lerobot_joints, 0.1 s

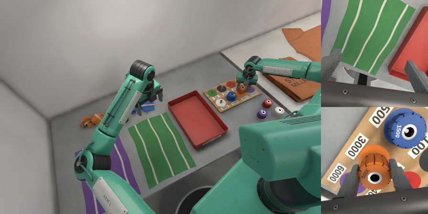R joints 3 86 -24 95 -95 70 -118, 441 -628 60, 0 1 -100, 82 57 0, 49. L joints 80 11 -62 91 79 -116 76, 569 -15 317, 0 0 -100, 0 -100 0, 110. Torso joints 691. Base. Camera 132 204 957, 50 -32 -80, -63 -77 -9
{"right_j1.pos": 3.3, "right_j2.pos": 86.4, "right_j3.pos": -23.7, "right_j4.pos": 94.9, "right_j5.pos": -95.3, "right_j6.pos": 70.0, "right_j7.pos": -118.5, "right_grip.pos": 45, "left_j1.pos": 79.9, "left_j2.pos": 10.7, "left_j3.pos": -62.3, "left_j4.pos": 91.1, "left_j5.pos": 79.4, "left_j6.pos": -115.5, "left_j7.pos": 75.5, "left_grip.pos": 100, "t1.pos": 691.2, "forward.pos": 0.0, "left.pos": 0.0, "turn_left.pos": 0.0}

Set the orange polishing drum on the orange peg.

{"right_j1.pos": 3.4, "right_j2.pos": 85.1, "right_j3.pos": -24.0, "right_j4.pos": 94.3, "right_j5.pos": -96.5, "right_j6.pos": 69.8, "right_j7.pos": -118.5, "right_grip.pos": 30, "left_j1.pos": 79.9, "left_j2.pos": 10.7, "left_j3.pos": -62.4, "left_j4.pos": 91.1, "left_j5.pos": 79.4, "left_j6.pos": -115.5, "left_j7.pos": 75.5, "left_grip.pos": 100, "t1.pos": 691.2, "forward.pos": 0.0, "left.pos": 0.0, "turn_left.pos": 0.0}
